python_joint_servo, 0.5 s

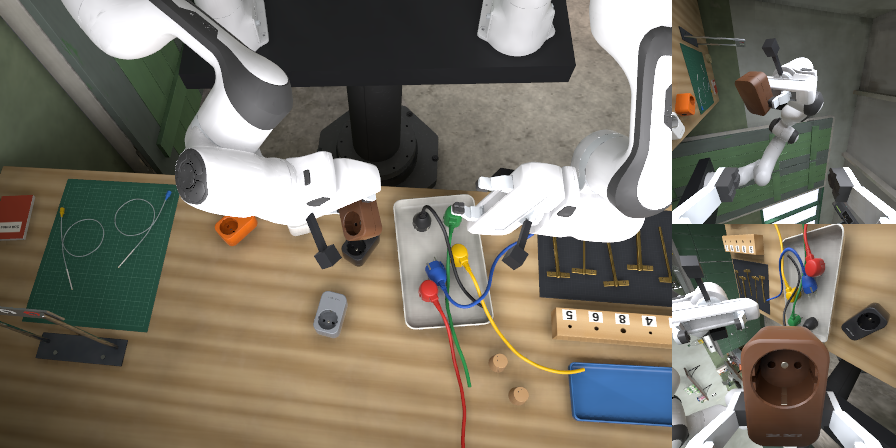R joints -26 49 65 84 1 62 21, 686 -9 279, -21 68 -70, -1 -72 -69, 50. L joints -5 32 2 106 99 105 -47, 674 178 270, 0 -95 31, 0 31 95, 76. Camera 1069 50 1083, -39 -10 -92, -4 100 -9
right.servo_j([-0.448, 0.858, 1.142, 1.468, 0.022, 1.076, 0.366])
right.gripper.move(0.050)
left.servo_j([-0.086, 0.555, 0.029, 1.858, 1.729, 1.830, -0.813])
left.gripper.move(0.076)

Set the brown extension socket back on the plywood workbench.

right.servo_j([-0.444, 0.734, 0.961, 1.560, -0.187, 0.998, 0.491])
right.gripper.move(0.040)
left.servo_j([-0.038, 0.394, -0.081, 1.918, 1.467, 1.630, -0.746])
